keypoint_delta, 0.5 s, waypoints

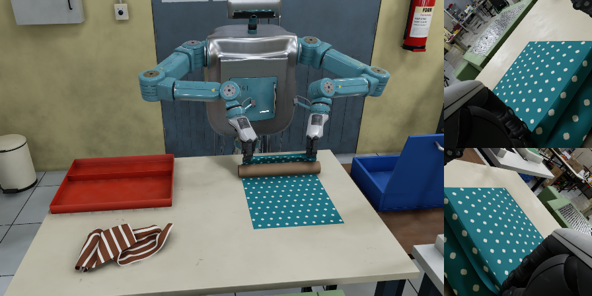R 76 607 1105, 0 100 1, 38 1 -92, 0, tips 15 38 124, 22 48 125, 5 47 125. L 291 607 1121, 0 100 0, 24 0 97, 0, tips 14 -39 125, 22 -48 125, 4 -47 125. Base. Camera 685, -1 46 89, 100 2 0

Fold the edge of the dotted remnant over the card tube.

R504531436500500499500500499t505533483i496477488m500489493 L505531437500501499500500499t506465482i496522488m501512493
